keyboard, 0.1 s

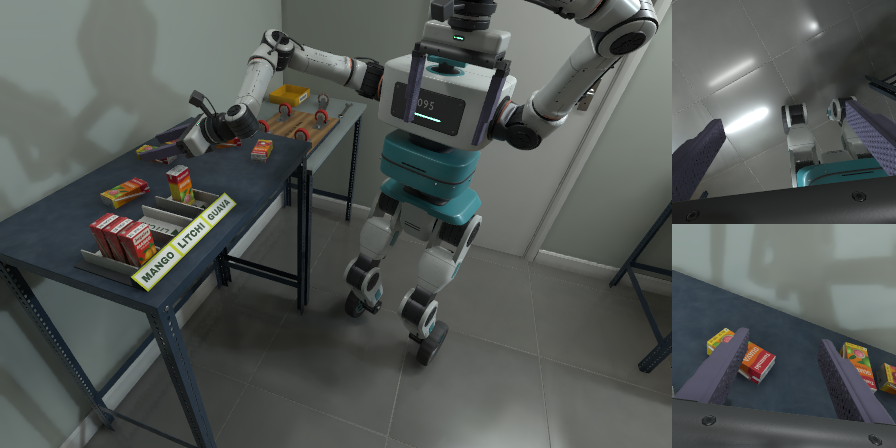R -428 440 850, -91 38 16, 12 -12 99, 73. L 216 261 656, 0 100 0, -78 0 62, 128. Base. Camera 573, 4 61 79, 100 -6 0

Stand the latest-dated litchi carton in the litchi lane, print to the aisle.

R> d2 f4 w22 q2 l4
